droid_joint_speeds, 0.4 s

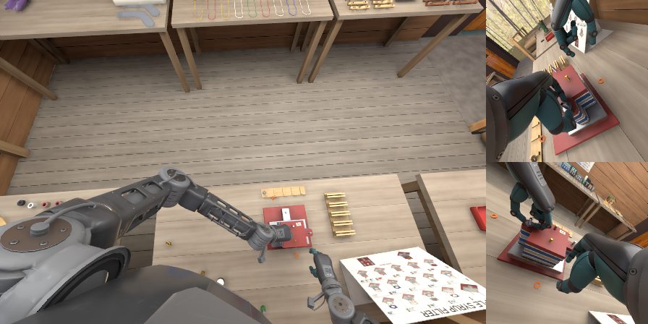R joints 29 77 -110 118 135 38 -68, 206 -303 157, 0 1 -100, 94 34 0, 29, tips 15 16 124, 15 77 126, 6 43 74, -10 40 66. L joints 32 11 -102 88 1 -45 51, 237 -145 126, 0 0 -100, -51 86 0, 11, tips 19 -28 107, 18 -64 108, 6 -45 64, -10 -42 58. Torso joints 738. Base. Camera 208 24 995, 30 15 -94, 44 -90 0

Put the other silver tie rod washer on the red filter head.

[0.00, 0.00, 0.00, 0.00, 0.00, 0.00, 0.00, 0.70, 0.000, 0.000, 0.000, 0.000, 0.000, 0.000, 0.000, 0.000, 0.000, 0.000, 0.000, 0.000, 0.07, 0.07, 0.04, 0.27, 0.09, -0.19, -0.06, 0.81, -0.001, 0.003, -0.001, -0.002, -0.008, 0.000, 0.000, 0.003, 0.022, 0.000, 0.003, 0.017, 0.000, 0.000, 0.000, 0.000]
